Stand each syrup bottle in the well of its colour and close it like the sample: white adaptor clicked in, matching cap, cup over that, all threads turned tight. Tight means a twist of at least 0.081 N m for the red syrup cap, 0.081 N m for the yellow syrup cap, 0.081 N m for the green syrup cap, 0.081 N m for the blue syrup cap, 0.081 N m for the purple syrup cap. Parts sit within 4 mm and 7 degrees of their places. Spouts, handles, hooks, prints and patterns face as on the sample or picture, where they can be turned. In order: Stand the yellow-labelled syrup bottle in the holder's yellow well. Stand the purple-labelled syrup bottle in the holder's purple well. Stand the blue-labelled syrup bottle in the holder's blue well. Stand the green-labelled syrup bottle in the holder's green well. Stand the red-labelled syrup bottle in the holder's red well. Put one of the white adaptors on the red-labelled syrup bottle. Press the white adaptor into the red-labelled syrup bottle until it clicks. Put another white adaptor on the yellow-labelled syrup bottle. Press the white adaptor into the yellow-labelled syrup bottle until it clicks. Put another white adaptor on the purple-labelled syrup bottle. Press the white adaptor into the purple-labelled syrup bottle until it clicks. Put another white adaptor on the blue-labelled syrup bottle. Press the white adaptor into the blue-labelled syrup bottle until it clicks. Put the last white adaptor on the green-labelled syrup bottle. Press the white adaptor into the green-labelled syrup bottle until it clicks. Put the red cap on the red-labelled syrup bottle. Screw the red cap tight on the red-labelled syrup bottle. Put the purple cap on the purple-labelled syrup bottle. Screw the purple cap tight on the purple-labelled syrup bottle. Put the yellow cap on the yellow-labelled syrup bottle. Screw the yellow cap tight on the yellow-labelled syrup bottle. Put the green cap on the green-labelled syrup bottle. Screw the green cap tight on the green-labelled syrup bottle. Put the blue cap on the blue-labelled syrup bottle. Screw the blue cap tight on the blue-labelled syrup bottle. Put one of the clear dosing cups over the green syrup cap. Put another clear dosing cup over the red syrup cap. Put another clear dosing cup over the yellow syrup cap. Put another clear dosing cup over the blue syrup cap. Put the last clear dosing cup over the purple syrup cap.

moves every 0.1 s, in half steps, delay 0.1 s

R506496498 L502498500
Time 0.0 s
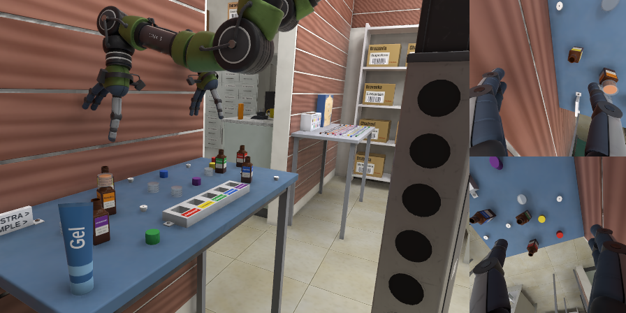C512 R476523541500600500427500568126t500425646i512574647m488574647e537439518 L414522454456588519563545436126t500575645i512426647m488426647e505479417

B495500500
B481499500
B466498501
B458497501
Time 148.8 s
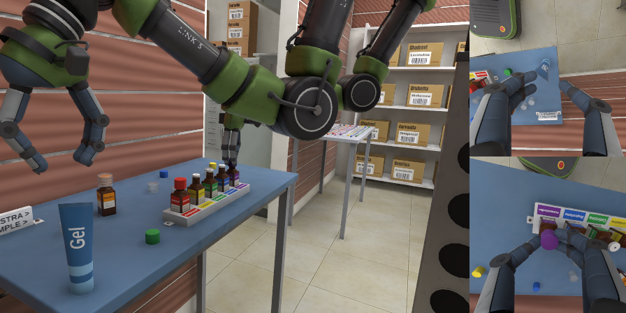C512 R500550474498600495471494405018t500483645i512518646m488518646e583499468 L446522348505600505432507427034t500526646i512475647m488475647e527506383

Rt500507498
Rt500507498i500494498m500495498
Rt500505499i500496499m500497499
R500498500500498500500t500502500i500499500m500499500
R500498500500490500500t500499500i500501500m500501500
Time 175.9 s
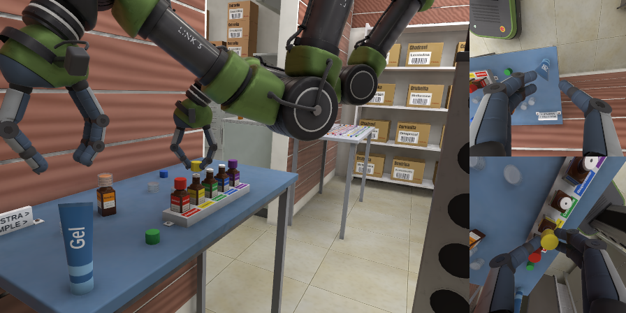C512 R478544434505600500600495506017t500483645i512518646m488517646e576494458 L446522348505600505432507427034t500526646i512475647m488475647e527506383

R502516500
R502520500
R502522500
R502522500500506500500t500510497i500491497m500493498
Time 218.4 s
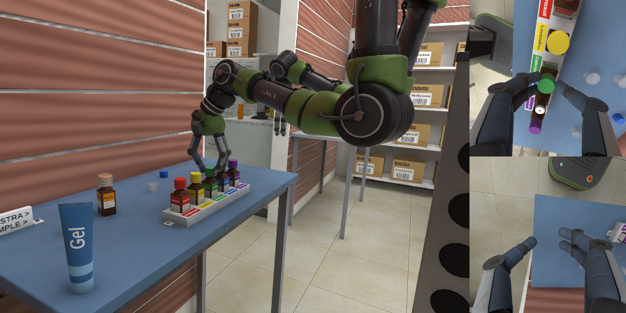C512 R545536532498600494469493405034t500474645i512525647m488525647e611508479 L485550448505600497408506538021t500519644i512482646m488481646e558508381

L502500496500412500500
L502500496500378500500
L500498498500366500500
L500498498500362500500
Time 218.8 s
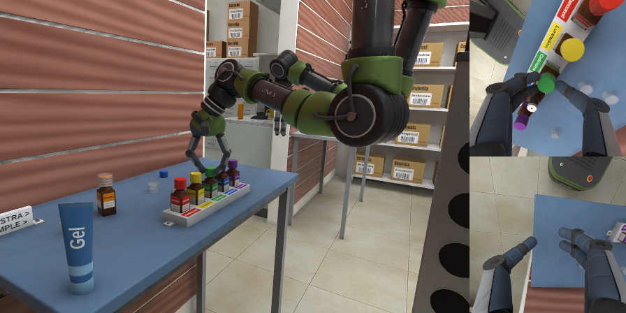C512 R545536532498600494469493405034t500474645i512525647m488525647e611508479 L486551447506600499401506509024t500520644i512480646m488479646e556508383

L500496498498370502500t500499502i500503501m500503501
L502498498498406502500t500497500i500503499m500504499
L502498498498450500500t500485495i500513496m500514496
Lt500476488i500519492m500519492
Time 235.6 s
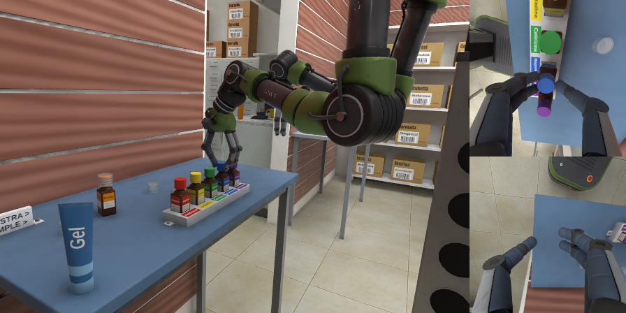C512 R545536533498600494469493405034t500474645i512525647m488525647e611508479 L493550460505600497414506550024t500520644i512479646m488479646e554508384

L500498496500366500500
L500498498500364502500t500501500
L502498498498370500500t500499501i500503500m500503500
L500498498498406500500t500498501m500504500
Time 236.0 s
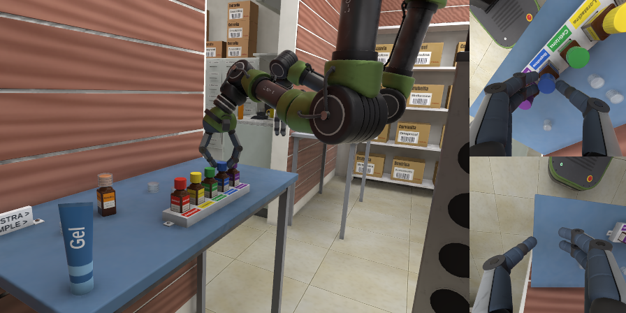C512 R545536533498600494469493405034t500474645i512525647m488525647e611508479 L493550460506600502404507474026t500521644i512478646m488478646e550509390

L500498498498450500500i500504500
Lt500498500i500501500m500502500
L502500498500504500500t500489496i500508498m500508498
L502500500500544500500t500481492i500514495m500514495
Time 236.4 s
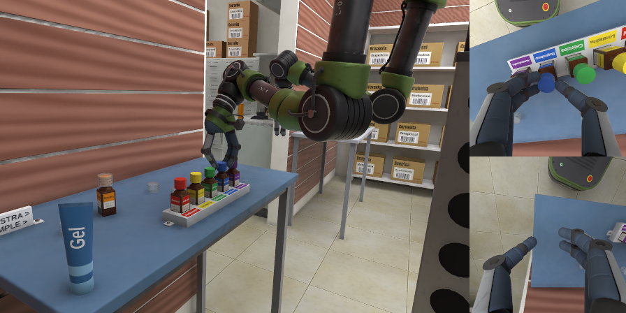C512 R545536533498600494469493405034t500474645i512525647m488525647e611508479 L493550460505600504422506437022t500520645i512481646m488481646e546509395

L502500502500588500500t500482492i500515495m500515495
L500498502500622500500t500484493
L500498502502634502500t500487495i500512496m500513496
L500498500502636502500t500488496m500512496
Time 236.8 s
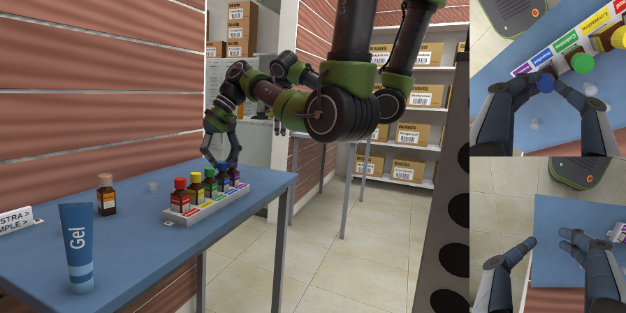C512 R545536533498600494469493405034t500474645i512525647m488525647e611508479 L493550460507600501404507473017t500516644i512482646m488483646e549509391

L502498500502628502500t500491497i500508498m500509497
L502498500502592502500t500497499i500503499m500503499
L500498502502550502500t500500499i500499500m500499500
Lt500502500i500498500m500498500
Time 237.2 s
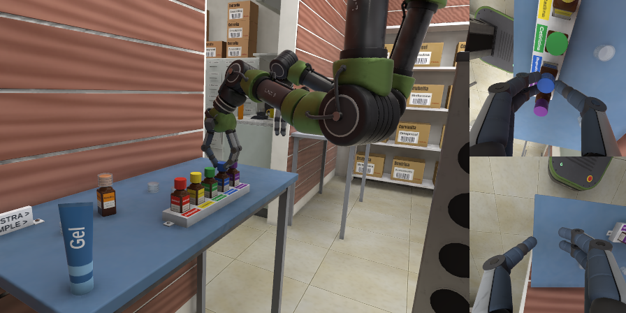C512 R545536532498600494469493405034t500474645i512525647m488525647e611508479 L493550460506600497411506545018t500517644i512482646m488482646e554509384

Lt500502500i500497500m500496500
Lt500502500
Li500498500
Lt500502500m500498500
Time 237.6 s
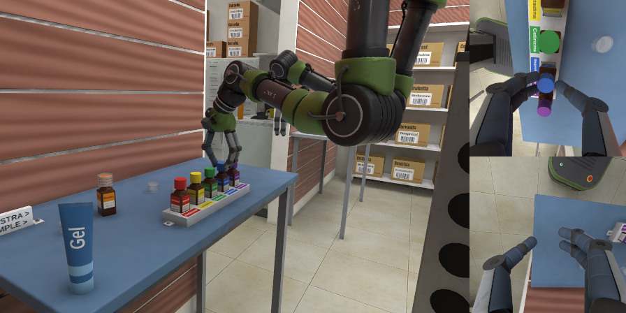C512 R545536533498600494469493405034t500474645i512525647m488525647e611508479 L493550461505600497415506552024t500520644i512479646m488479646e554508384

L502500498500494500500t500503500
L502500496500456500500t500503501i500499500
L502500496500412498500t500503501i500499500m500499500
L500498496500378500500
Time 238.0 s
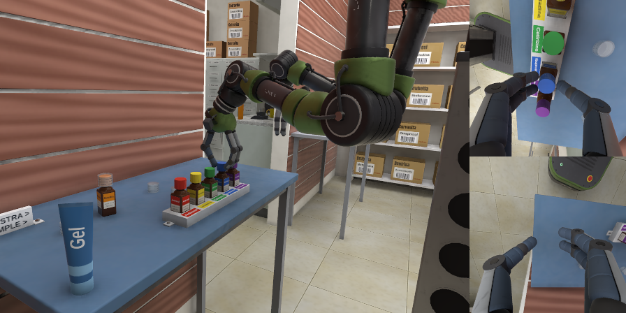C512 R545536532498600494469493405034t500474645i512525647m488525647e611508479 L493550460506600497409506540028t500523645i512478646m488477646e554508384

L500498496500366500500
L500498498500364502500
L502498498500370502500t500496500i500504500m500504500
L500498498498406502500t500495500
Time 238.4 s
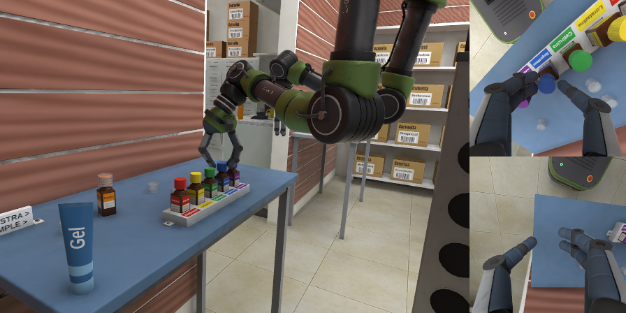C512 R545536533498600494469493405034t500474645i512525647m488525647e611508479 L493550460506600503407507464030t500524645i512477646m488477646e549509390

L500498498498450500500i500504500m500505500
Lt500497499
L502498498500504500500t500488495i500509497m500509497
L502498500500544500500t500481492i500515495m500515495
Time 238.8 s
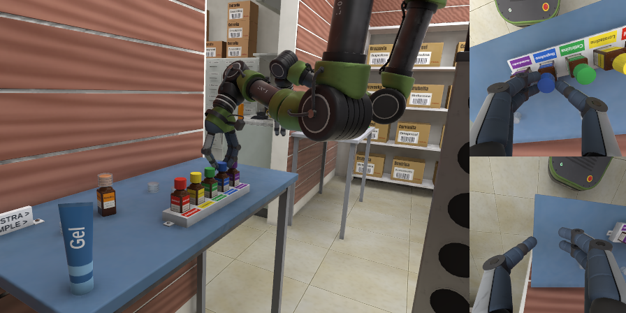C512 R545536533498600494469493405034t500474645i512525647m488525647e611508479 L493550460505600504422506437022t500520645i512481646m488481647e546509395

L502500502500588500500m500515494
L500500502500622500500i500514495m500514495
L500498500502634500500t500486494m500512495
L502498500502636502500t500487495i500512496m500511496
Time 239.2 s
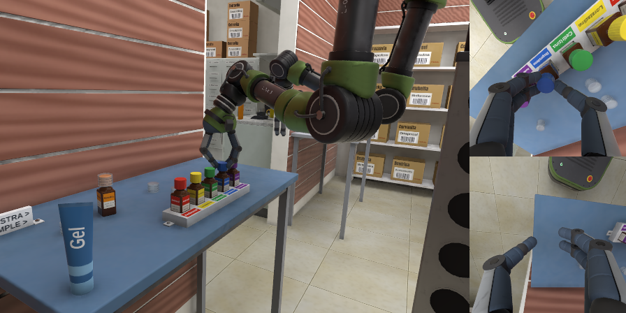C512 R545536533498600494469493405034t500474645i512525647m488525647e611508479 L493550460506600501404506473017t500517644i512482646m488483646e549509391

L502498500502630502500t500490496i500509497m500508497
L500498502502592502500t500497499i500503499m500503499
L500498502504550502500t500501500i500499500m500499500
L500498500502518500500t500502500i500498500m500498500
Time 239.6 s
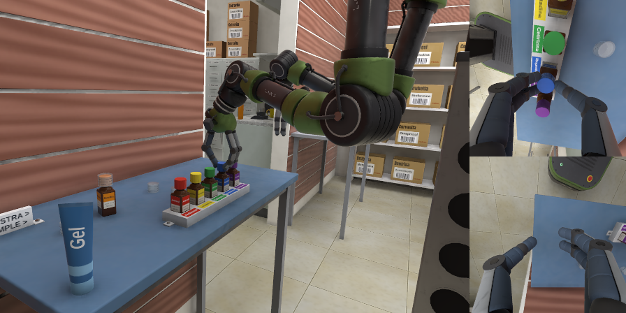C512 R545536532498600494469493405034t500474645i512525647m488525647e611508479 L493550460505600496413506549019t500518644i512482646m488482646e554509384

L502498498502498500500t500503500i500497500m500497500
L502498498500456500500
L502498496500410500500i500498500m500498500
L500500496500378500500
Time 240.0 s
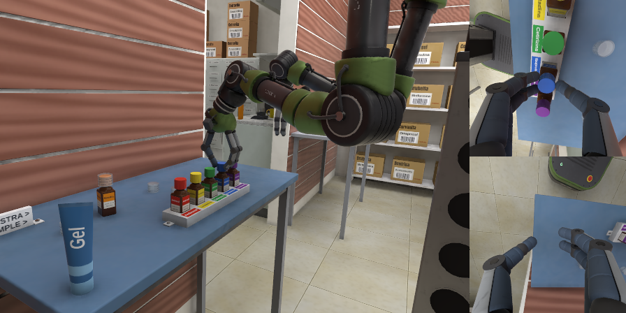C512 R545536533498600494469493405034t500474645i512525647m488525647e611508479 L493550460505600497412506547024t500521644i512479646m488480646e554508384

L500500496500366500500
L500498498500364500500
L502498498500370500500t500499501i500503500m500503500
L500498498498406502500t500499500i500502500m500502500
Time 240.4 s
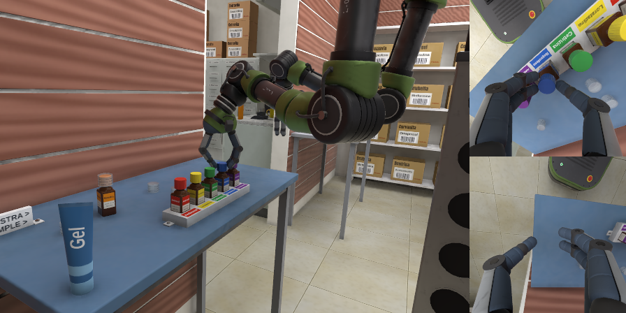C512 R545536533498600494469493405034t500474645i512525647m488525647e611508479 L493550460506600503407507464026t500521644i512478646m488479646e550509390

L500498498498450500500t500489496i500510497m500510497
Lt500499500i500501500m500501500
L502498498500504500500t500489496i500509497m500509497
L502498500500544500500t500479491i500517494m500518494
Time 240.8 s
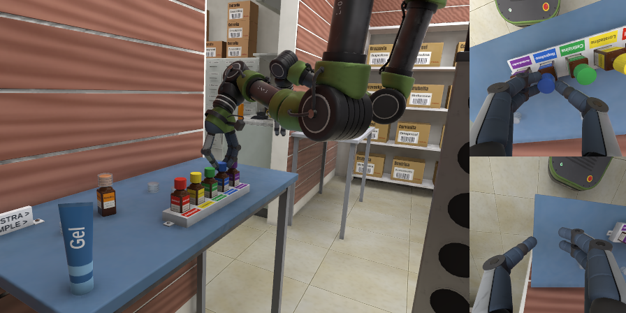C512 R545536533498600494469493405034t500474645i512525647m488525647e611508479 L493550460505600504422506437020t500519644i512482646m488482646e547509395

L502498500500588500500t500473486i500522491m500522491
L502498502500622500500t500476488i500519492m500521491
L500498502502634502500t500478490i500518493m500520492
L500498502502636502500t500480492i500517494m500519493
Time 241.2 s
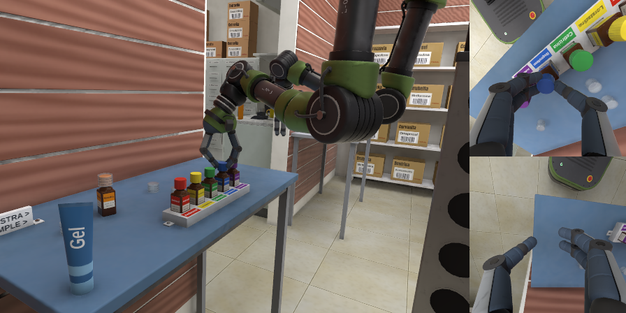C512 R545536533498600494469493405034t500474645i512525647m488525647e611508479 L493550460507600500402507483016t500516643i512484645m488482646e549509391

L500498500502628502500t500485494i500512496m500514495
L500498500502592502500t500495498i500504498m500505498
L500498500502550502500t500501500i500499500m500499500
Lt500502500i500498500m500498500
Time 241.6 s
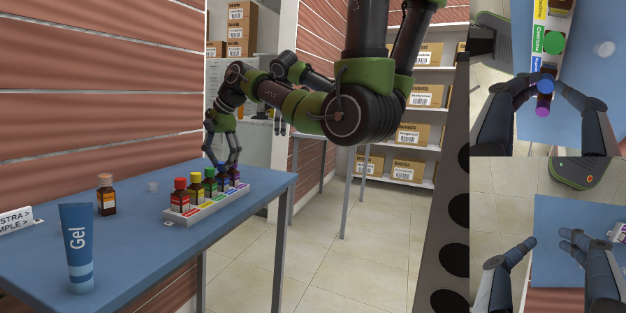C512 R545536532498600494469493405034t500474645i512525647m488525647e611508479 L493550460505600497413506549018t500517643i512483646m488482646e554509384

L502498498502498500500t500502500i500498500m500498500
L502500498500456500500m500498500
L502500496500412500500
L502498496500378500500
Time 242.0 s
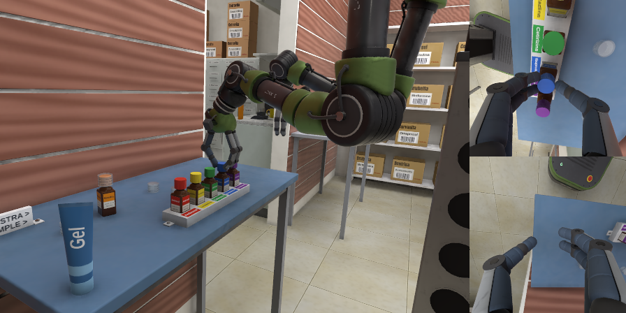C512 R545536532498600494469493405034t500474645i512525647m488525647e611508479 L493550460506600498409506541023t500520644i512480646m488479646e554508384

L500498496500366500500
L500498498500362500500
L500498498498370500500t500500502i500502501m500503501
L500498498498406502500t500498500i500503499m500504499
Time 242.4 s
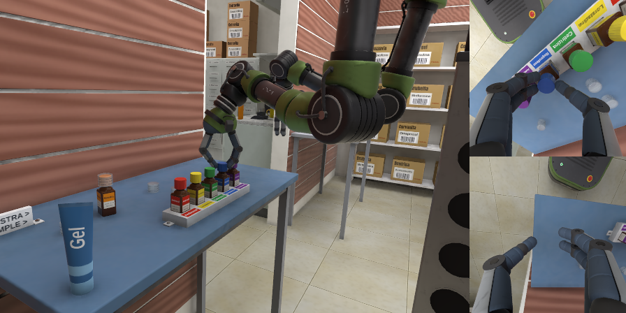C512 R545536533498600494469493405034t500474645i512525647m488525647e611508479 L493550460506600503407507464023t500520644i512480646m488479646e550509390

L500498498498450502500t500486495i500512496m500513496
Lt500477488i500519492m500519492
L502498498500496500500t500483493i500513495m500513495
Li500514495m500512496
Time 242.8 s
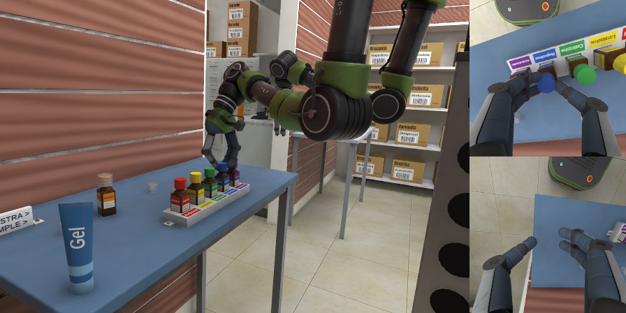C512 R545536533498600494469493405034t500474645i512525647m488525647e611508479 L493550460504600504423505437017t500517643i512482645m488483645e547509395

Lt500486495
hold
L502498500500508500500t500486495i500514496
L500498500500546500500i500513496m500511496
L500500502500590500500t500487495
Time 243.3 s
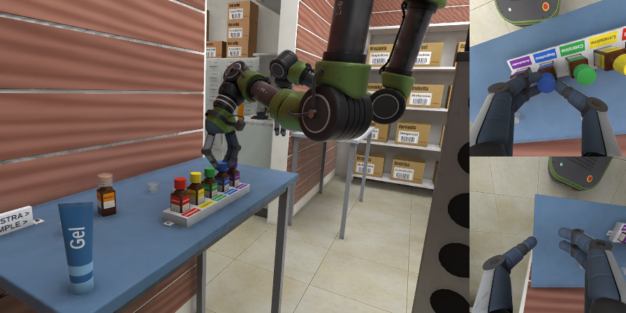C512 R545536533498600494469493405034t500474645i512525647m488525647e611508479 L493550460504600504422506437017t500517643i512483645m488484645e547509395

L500500500500620500500t500488496i500512496m500509497
L502498502502632500500t500489496i500511496
L502498500502636500500t500487496i500512496m500510497
L502498502502630502500t500490496i500510496m500508497
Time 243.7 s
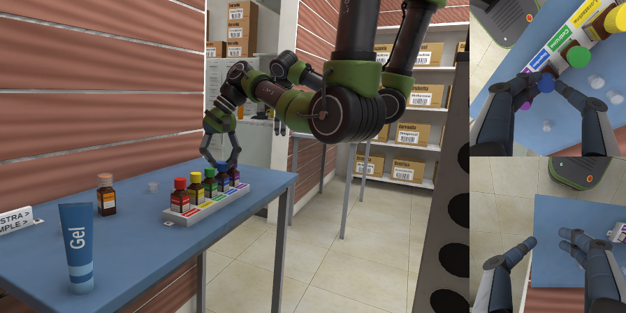C512 R545536532498600494469493405034t500474645i512525647m488525647e611508479 L493550460507600500400507493017t500517644i512483646m488484645e550509388

L500498500502592502500t500496499i500503499m500503499
L500498500502550502500t500501500i500499500m500499500
Lt500502500i500498500m500498500
L502498498502498500500t500503500i500497500m500497500
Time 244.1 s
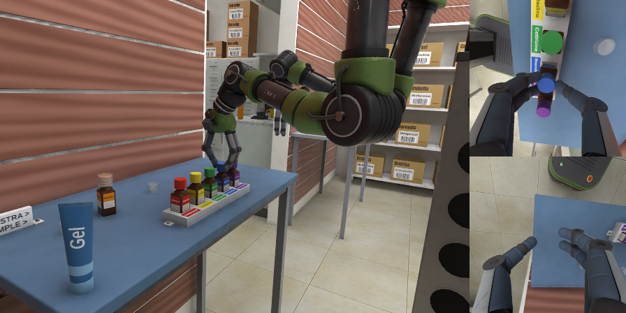C512 R545536532498600494469493405034t500474645i512525647m488525647e611508479 L493550460505600497414506551019t500518644i512482646m488483646e554508384

L502500498500456500500
L502500496500410500500
L500500498500378500500
L500498498500366500500
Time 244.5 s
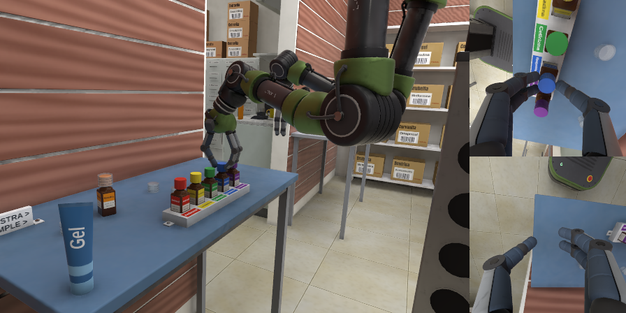C512 R545536532498600494469493405034t500474645i512525647m488525647e611508479 L493550460506600498406506533025t500521644i512479646m488480646e553509385

L500498498500364500500
L502498498498370500500t500499502i500503501m500502501
L500498496498406502500t500498502
L500498498498450502500t500498501
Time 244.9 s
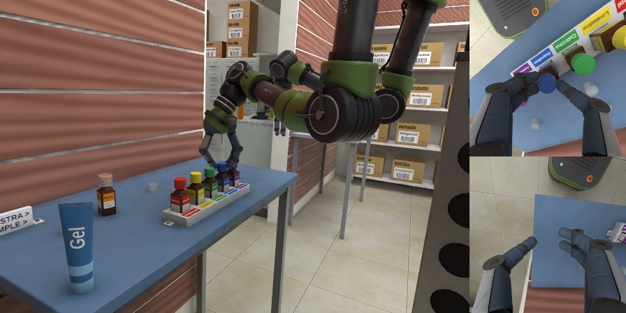C512 R545536533498600494469493405034t500474645i512525647m488525647e611508479 L493550460506600503411507456025t500521644i512479646m488480646e548509392

Lt500493497i500506498m500506498
L502498498500504500500t500488496i500510497m500510497
L502498500500544500500t500492497i500507498m500508498
L502498500500588500500
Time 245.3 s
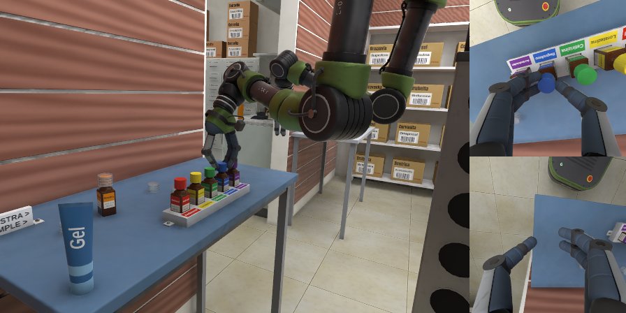C512 R545536533498600494469493405034t500474645i512525647m488525647e611508479 L493550460504600504422506437020t500519645i512482647m488482646e547509395

L502498502500622500500t500494498m500506498
L500498502500634500500t500495498i500504498m500505498
L500498502502636500500t500497499i500503499m500504499
L500498500502628502500t500498499i500502499m500502499
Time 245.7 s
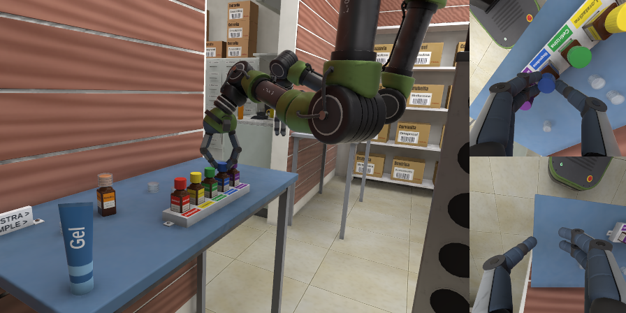C512 R545536532498600494469493405034t500474645i512525647m488525647e611508479 L493550460507600500400507493019t500518645i512483647m488483646e550509388

L500498500504592502500t500499500i500501500m500501500
L500498500502550502500t500501500i500499500m500499500
Lt500501500i500498500m500498500
L502498500500498500500t500503500i500497500m500496500
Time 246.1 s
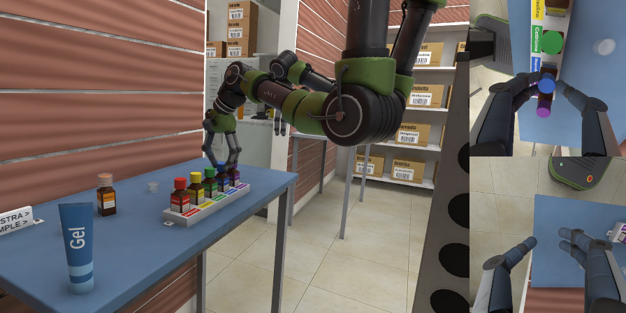C512 R545536532498600494469493405034t500474645i512525647m488525647e611508479 L493550460505600497414506551021t500520645i512482647m488482647e554508384

L502500498500456500500t500503500i500496500m500496500
L502500496500412500500
L500500496500378500500i500497500m500497500
L500498496500366500500t500501500
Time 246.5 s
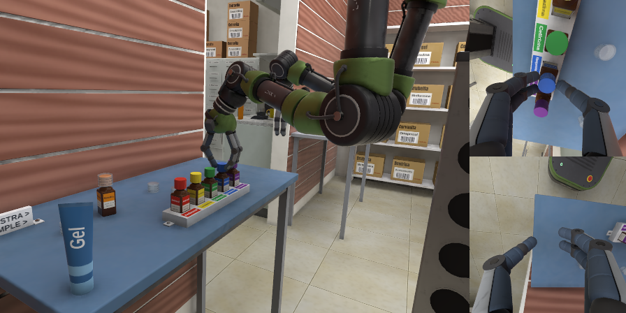C512 R545536532498600494469493405034t500474645i512525647m488525647e611508479 L493551460506600498406507533028t500523645i512478647m488478647e553509385

L500498498500362502500t500501500
L502498498500370502500t500496500i500505500m500505500
L500498498498408502500t500496499i500504499m500504499
L500498498498450500500t500487496i500511497m500511497
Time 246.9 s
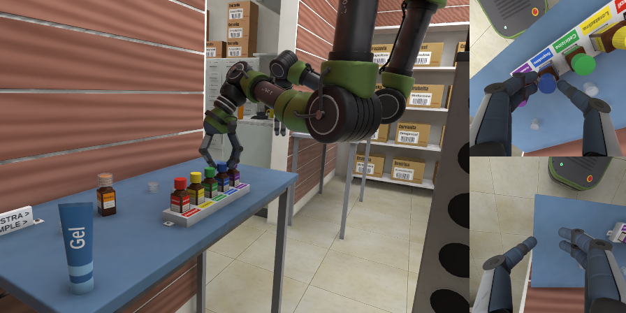C512 R545536533498600494469493405034t500474645i512525647m488525647e611508479 L493551460505600503411506455029t500523645i512477647m488477647e548509392

Lt500499500i500502500m500502500
L502498498500502500500t500489496i500509497m500509497
L502498500500544500500t500480491i500517494m500516494
L502500500500590500500t500476488i500519492m500519492
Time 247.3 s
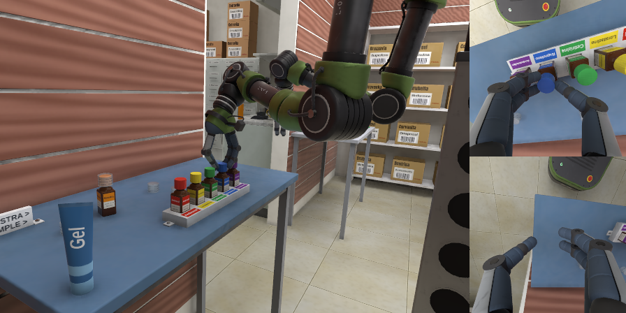C512 R545536533498600494469493405034t500474645i512525647m488525647e611508479 L493550460505600504423506437021t500519644i512481646m488482646e547509395

L502498502500622500500t500479490i500518493m500517493
L500498502502634500500t500482492i500517494m500517494
L500498502502636500500t500483493i500516494m500516494
L500498500502628502500t500487495i500512496m500512496
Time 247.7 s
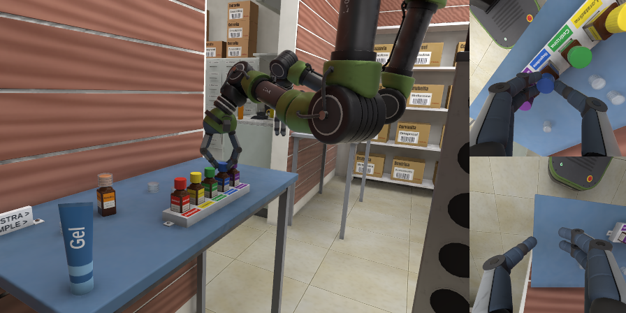C512 R545536532498600494469493405034t500474645i512525647m488525647e611508479 L493551460507600500400507493017t500516643i512483646m488483646e550509388

L500498500502592502500t500496499i500504499m500504499
L500498500502550502500t500501500i500499500m500499500
Lt500502500i500498500m500498500
Lt500502500i500497500m500497500
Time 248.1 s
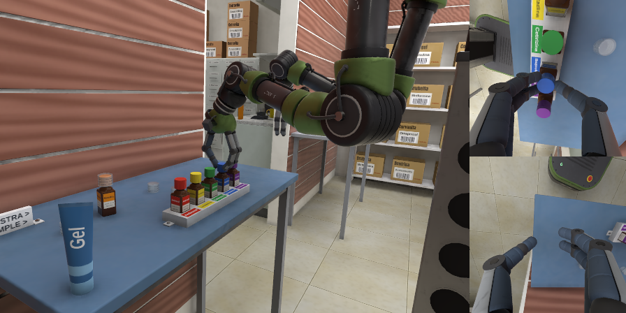C512 R545536532498600494469493405034t500474645i512525647m488525647e611508479 L493551460505600497414506551019t500518644i512482646m488482646e554508384

hold
hold
hold
L502498498500456500500
L502498496500410500500
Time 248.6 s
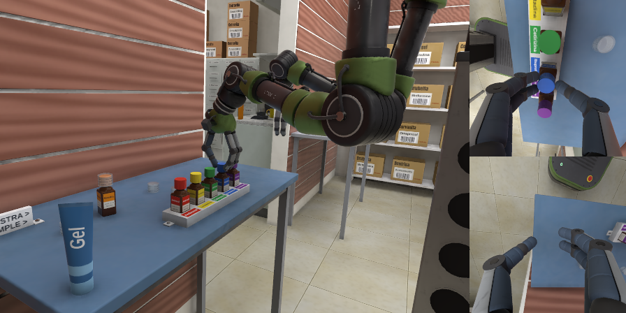C512 R545536532498600494469493405034t500474645i512525647m488525647e611508479 L493551460505600497415506552024t500520644i512479646m488479646e554508384

L500498496500376500500
L500500496500366502500
L500500498500362502500
L500498498500370502500t500499501i500503500m500503500
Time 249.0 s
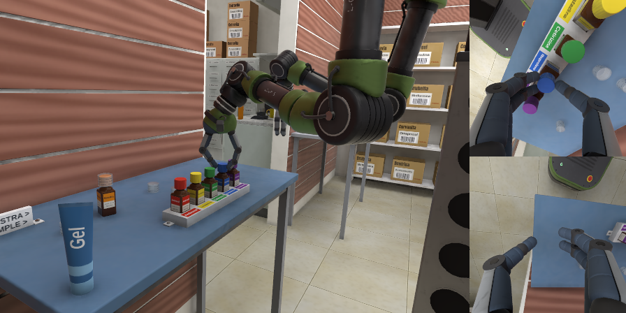C512 R545536532498600494469493405034t500474645i512525647m488525647e611508479 L493551460507600500400507504024t500520644i512479646m488479646e551509388

L500498498500406500500i500502500m500502500
L500498498498450500500t500489496i500510497m500510497
Lt500477489i500519493m500518493
L502498498500504500500t500474486i500522491m500521491
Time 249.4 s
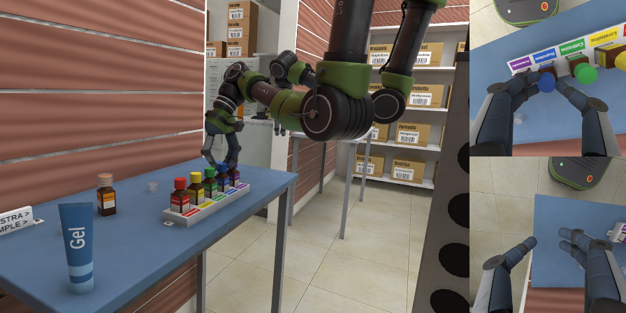C512 R545536533498600494469493405034t500474645i512525647m488525647e611508479 L493551460505600504421506438020t500519644i512481646m488482646e547509395

L502498500500544500500t500478490i500520492m500518493
L502498500500588500500t500480491
L502498500500622500500m500517494
L500498502502634502500t500481492m500516494
